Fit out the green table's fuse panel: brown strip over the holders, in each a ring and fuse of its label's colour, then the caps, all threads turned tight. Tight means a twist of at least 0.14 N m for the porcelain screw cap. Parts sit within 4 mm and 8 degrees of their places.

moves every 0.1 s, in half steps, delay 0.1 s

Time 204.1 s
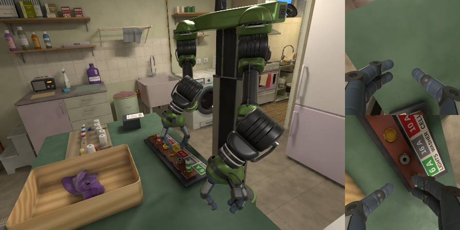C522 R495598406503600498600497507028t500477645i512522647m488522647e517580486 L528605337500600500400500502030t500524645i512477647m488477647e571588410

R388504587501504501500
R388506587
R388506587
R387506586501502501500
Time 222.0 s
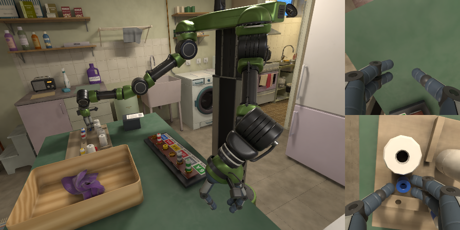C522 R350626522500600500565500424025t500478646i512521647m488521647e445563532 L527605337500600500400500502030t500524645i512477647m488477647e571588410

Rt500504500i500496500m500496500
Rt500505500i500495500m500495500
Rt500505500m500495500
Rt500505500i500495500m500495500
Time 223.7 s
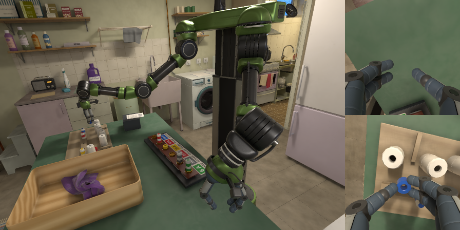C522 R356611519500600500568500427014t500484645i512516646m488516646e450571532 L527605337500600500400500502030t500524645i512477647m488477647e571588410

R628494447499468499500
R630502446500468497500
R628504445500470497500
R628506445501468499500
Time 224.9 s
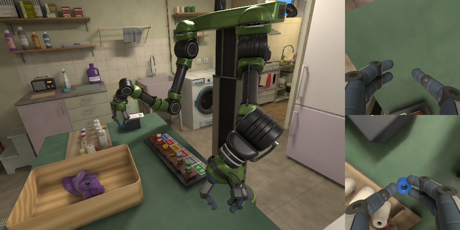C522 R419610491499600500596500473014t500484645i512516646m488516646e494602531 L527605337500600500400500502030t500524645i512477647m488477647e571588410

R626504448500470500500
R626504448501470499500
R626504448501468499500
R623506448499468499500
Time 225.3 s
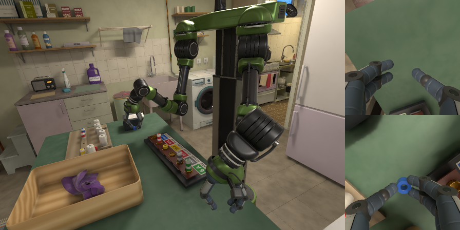C522 R441611482499600500600501490014t500484645i512516646m488516646e505605533 L528605337500600500400500502030t500524645i512477647m488477647e571588410

R613510452499470499500
R602516458499474499500
R574522471499482499500
R546526483
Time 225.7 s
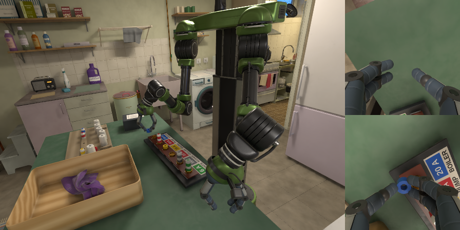C522 R460612473499600500600501508014t500484645i512516646m488516646e513607536 L528605337500600500400500502030t500524645i512477647m488477647e571588410

R521520492
hold
R501502501
hold
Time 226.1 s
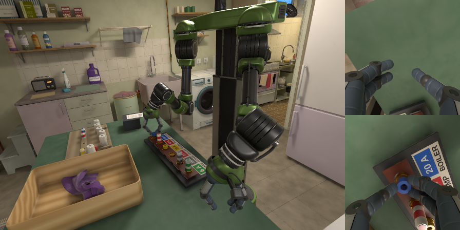C522 R466616471499600499599501512014t500484645i512516646m488516646e515608538 L527605337500600500400500502030t500524645i512477647m488477647e571588410

hold
R497502503501500496500
R494506503501500493500
R496510502501500493500
R497512503
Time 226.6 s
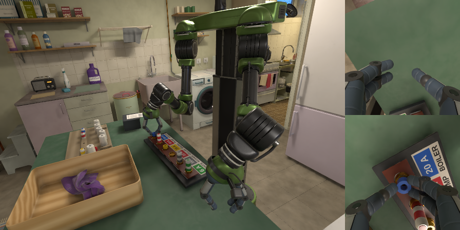C522 R466617471501600500599499512014t500484645i512516646m488516646e515608538 L528605337500600500400500502030t500524645i512477647m488477647e571588410

R500512503
R502512504
hold
R500506503
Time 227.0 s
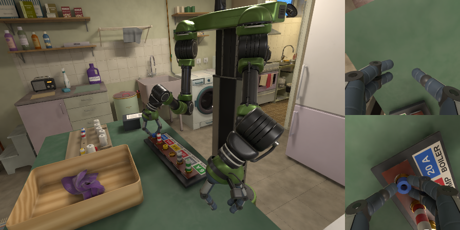C522 R466619471503600500599497512014t500484645i512516646m488516646e515608538 L528605337500600500400500502030t500524645i512477647m488477647e571588410

hold
hold
hold
Rt500506498i500495498m500495498
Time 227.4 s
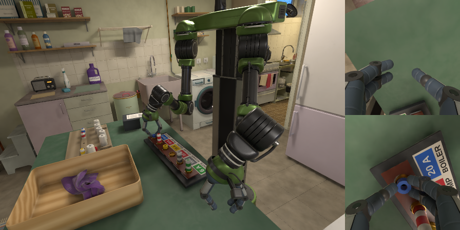C522 R466619471503600500599497512014t500484645i512516646m488516646e515608539 L528605337500600500400500502030t500524645i512477647m488477647e571588410

Rt500502499i500498499m500498499
Rt500499500i500501500m500501500
Rt500498500i500502500m500502500
Rt500497500i500503500m500503500
Rt500496500i500504500m500504500
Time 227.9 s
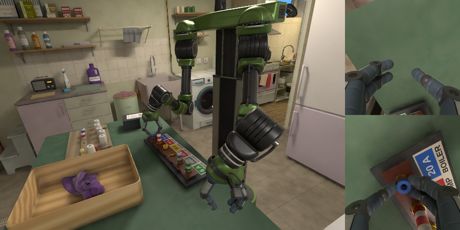C522 R466619471503600500599497512017t500483645i512517646m488517646e515608539 L527605337500600500400500502030t500524645i512477647m488477647e571588410

Ri500504500m500504500
hold
Rt500498500
hold
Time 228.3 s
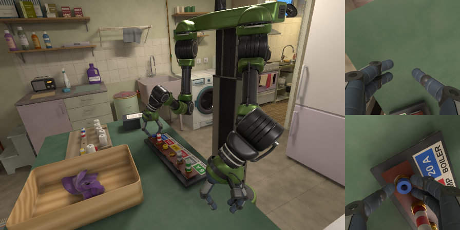C522 R466619471503600500599497512026t500478645i512522646m488522646e515608539 L527605337500600500400500502030t500524645i512477647m488477647e571588410

hold
Rt500499500
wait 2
R497484503
R489470506t500499500i500501500m500501500
R464458513
R436456522
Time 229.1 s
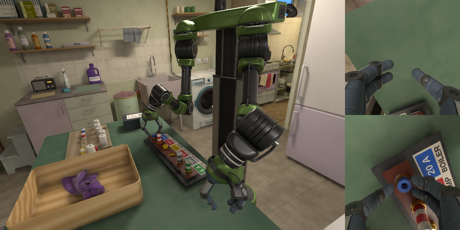C522 R465618471503600500599497512028t500477645i512522646m488522646e514607538 L528605337500600500400500502030t500524645i512477647m488477647e571588410

R406464530
R387474536499502501500
R375484537
R373490540
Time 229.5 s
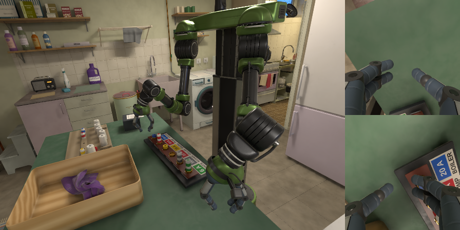C522 R452611474504600500599497512029t500476645i512523646m488523646e508606533 L528605337500600500400500502030t500524645i512477647m488477647e571588410

R371492538500502503500
R373494540
R371494538500502503500
R373494540
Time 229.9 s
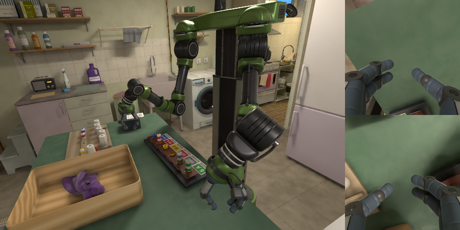C522 R430610481503600500599497511029t500476645i512523646m488523646e498603531 L527605337500600500400500502030t500524645i512477647m488477647e571588410

R373492540
R373492540500502503500
R373492540
R373494540
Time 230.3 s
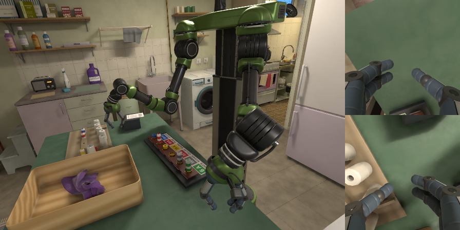C522 R408609487503600500599497510029t500476645i512523646m488523646e486598529 L527605337500600500400500502030t500524645i512477647m488477647e571588410

R373494540500502503500
R371492538
R371492538
R373492537499502501500
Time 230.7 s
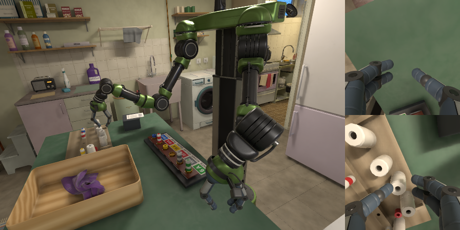C522 R386608493502600500600498509029t500476645i512523646m488523646e472590529 L527605337500600500400500502030t500524645i512477647m488477647e571588410

R374494538499502504500
R375496537499504504500
R385500535
R398506530
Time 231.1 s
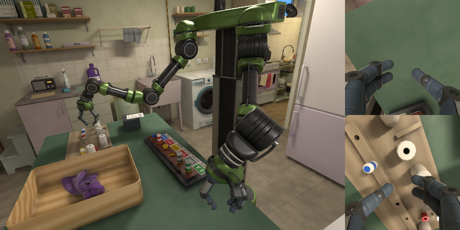C522 R364608499502600500600498508029t500476645i512523646m488523646e458579530 L527605337500600500400500502030t500524645i512477647m488477647e571588410

R427514522
R455520513
R480516506
hold
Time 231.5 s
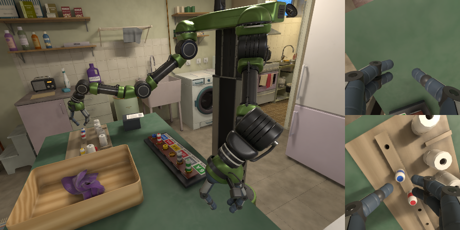C522 R350610503501600500600499507029t500476645i512523646m488523646e448568530 L527605337500600500400500502030t500524645i512477647m488477647e571588410

hold
hold
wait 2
R503500500
R504500498
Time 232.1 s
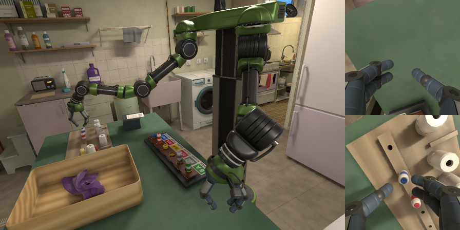C522 R348611504501600500600499507029t500476645i512523646m488523646e448567531 L527605337500600500400500502030t500524645i512477647m488477647e571588410

hold
hold
hold
R503510503
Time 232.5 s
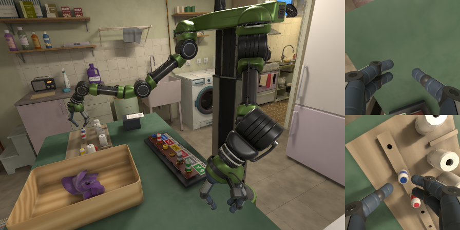C522 R349611503501600500600499507029t500476645i512523646m488523646e448568530 L527605337500600500400500502030t500524645i512477647m488477647e571588410

R502522504
R503538506
R502546504t500504500i500496500m500496500
R503544503t500502500i500498500m500498500
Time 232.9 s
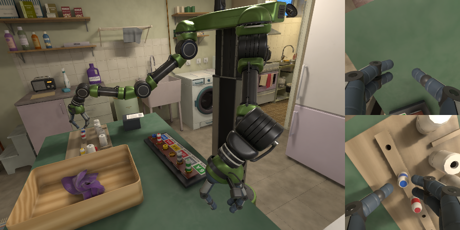C522 R349615504501600500600499507029t500476645i512523646m488523646e448568531 L527605337500600500400500502030t500524645i512477647m488477647e571588410

R501532501t500502500i500497500m500497500
R503518500t500502500
Rt500506498i500496499m500496499
Rt500501500i500499500m500499500
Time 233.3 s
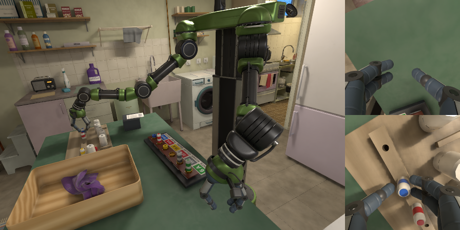C522 R349621504501600500600499507023t500479645i512519646m488519646e449569531 L527605337500600500400500502030t500524645i512477647m488477647e571588410

Rt500504499i500496499m500497499
Rt500502501i500496500m500496500
Rt500503501m500496501
Rt500503501i500497501m500497501
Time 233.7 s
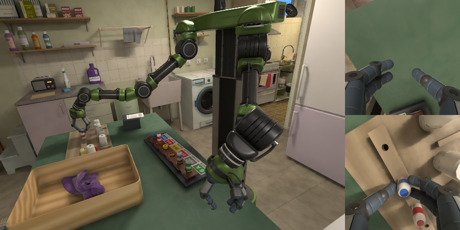C522 R349621504501600500600499507016t500483645i512516646m488516646e449569531 L527605337500600500400500502030t500524645i512477647m488477647e571588410

Rt500498500i500502500m500496500
Rt500503499i500498499m500498499
Rt500506497i500496498m500496498
Rt500507497
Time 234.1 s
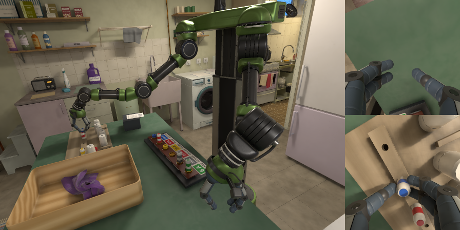C522 R349621504501600500600499507015t500483645i512516646m488514647e449569531 L527605337500600500400500502030t500524645i512477647m488477647e571588410

Rt500505498i500497499m500497499
R503494503i500496499
R503488503m500496498
R501474501
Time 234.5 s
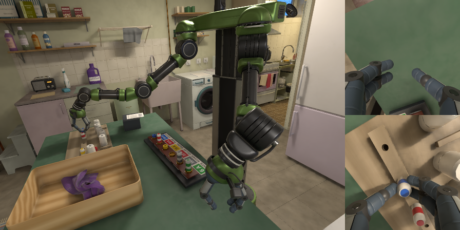C522 R349621504501600500600499507013t500485644i512515646m488515646e449569531 L527605337500600500400500502030t500524645i512477647m488477647e571588410

R504458501
R515434498
R535418492
R569420482500496500500
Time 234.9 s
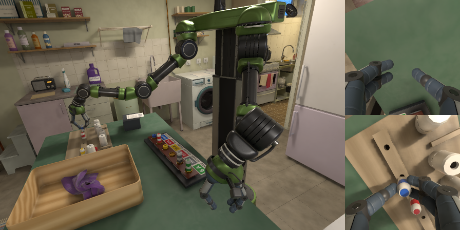C522 R350613503500600500600500507013t500485645i512515646m488515646e449569531 L527605337500600500400500502030t500524645i512477647m488477647e571588410

R600438472500494500500t500505499
R623462467501492499500t500506498i500495498m500495498
R635482464501490499500t500507498i500494498m500494498
R637494464500490497500
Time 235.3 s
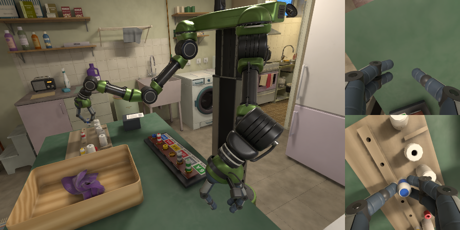C522 R366603499500600500599500511013t500485645i512515646m488515646e457578530 L527605337500600500400500502030t500524645i512477647m488477647e571588410

R637500464500490497500
R637502464500492497500i500494498
R639504463501492499500
R639504463501492499500
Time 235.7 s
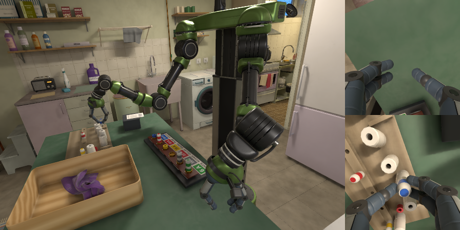C522 R389603492500600500599500516013t500485645i512515646m488515646e471590529 L527605337500600500400500502030t500524645i512477647m488477647e571588410

R639504463499490499500
R637502461499490499500
R636502463500490497500
R636502463501492499500
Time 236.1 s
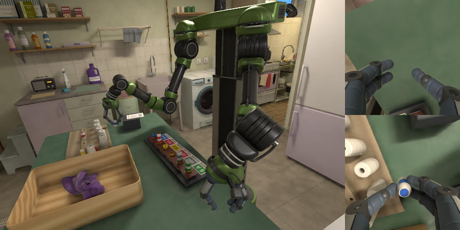C522 R412604486500600499598500521013t500485645i512515646m488515646e485598529 L527605337500600500400500502030t500524645i512477647m488477647e571588410

R637502464501492499500
R637502464500492497500
R637502464499492499500
R636504463499490499500
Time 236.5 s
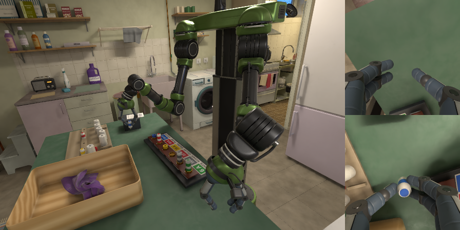C522 R435604479500600500597500526013t500485645i512515646m488515646e498603530 L527605337500600500400500502030t500524645i512477647m488477647e571588410

R635504464500490500500
R626508467501490499500
R611512472500492497500
R581520480
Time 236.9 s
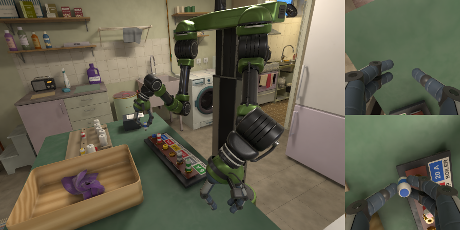C522 R457605473500600500595500531013t500485645i512515646m488515646e509606533 L528605337500600500400500502030t500524645i512477647m488477647e571588410

R552524488
R525520496
hold
hold
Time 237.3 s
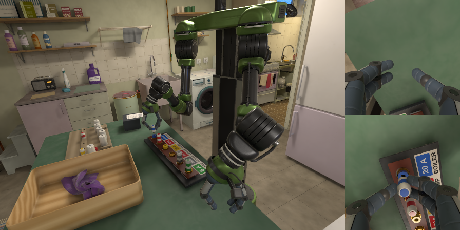C522 R466609470501600500595499533013t500485645i512515646m488515646e513607536 L527605337500600500400500502030t500524645i512477647m488477647e571588410

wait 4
R499498504
hold
hold
hold
R499506501503500500500
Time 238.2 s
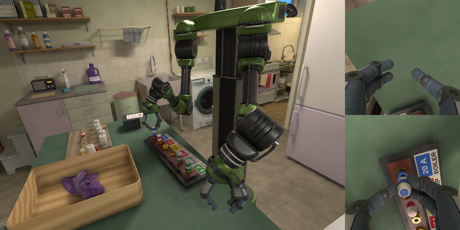C522 R466609471501600500595499533013t500485645i512515646m488515646e514607536 L527605337500600500400500502030t500524645i512477647m488477647e571588410

R499512501506500500500
R499518501
R499522501
R500522503
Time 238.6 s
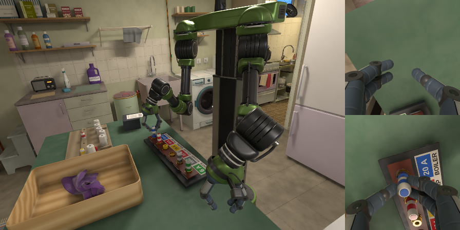C522 R466611470501600502595498533013t500485645i512515646m488515646e514607536 L528605337500600500400500502030t500524645i512477647m488477647e571588410

R500518503
hold
R500504503
hold
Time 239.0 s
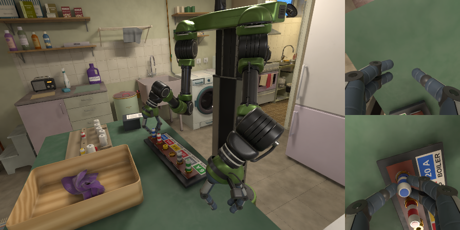C522 R466614470501600502595498533013t500485645i512515646m488515646e514607538 L528605337500600500400500502030t500524645i512477647m488477647e571588410

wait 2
Rt500503499i500497499m500497499
Rt500499500i500499500m500499500
R500496503t500498500i500502500m500502500
R500492503t500498500i500503500m500503500
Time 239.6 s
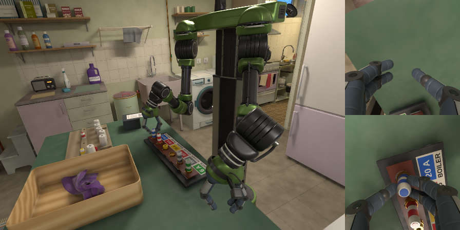C522 R466614470501600502595498533014t500484645i512515646m488515646e514607538 L528605337500600500400500502030t500524645i512477647m488477647e571588410

R500480503t500497500i500504500m500504500
R499464501t500497500i500504500m500504500
R487440499i500502500
R470424497t500498500i500502500m500502500
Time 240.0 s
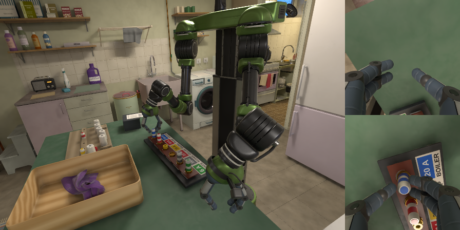C522 R465611470501600502594498533021t500481645i512519646m488518646e514607536 L528605337500600500400500502030t500524645i512477647m488477647e571588410

R435430491t500498500m500502500
R403450486500504500500
R379476483t500498500i500501500
R369496482499506501500
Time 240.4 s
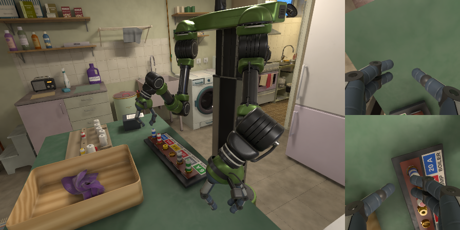C522 R457600469501600502595498532025t500479645i512521646m488521646e506604526 L528605337500600500400500502030t500524645i512477647m488477647e571588410

R366508482
R366514482497506503500
R368516481
R368516481497506503500
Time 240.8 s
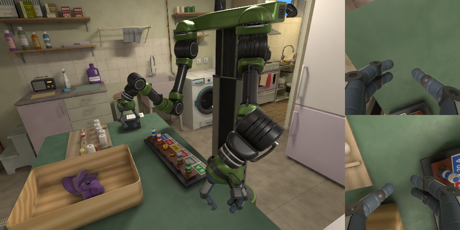C522 R434601465501600502596498529027t500477645i512521646m488521646e494599520 L527605337500600500400500502030t500524645i512477647m488477647e571588410

R368518481
R368518481497506500500
R368518481496506502500
R371518480497506503500
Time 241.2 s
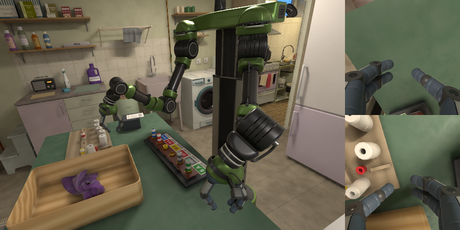C522 R412604461501600502596498527027t500477645i512521646m488521646e483592516 L527605337500600500400500502030t500524645i512477647m488477647e571588410

R380522482497506503500
R396526485
R426530488
R454530493
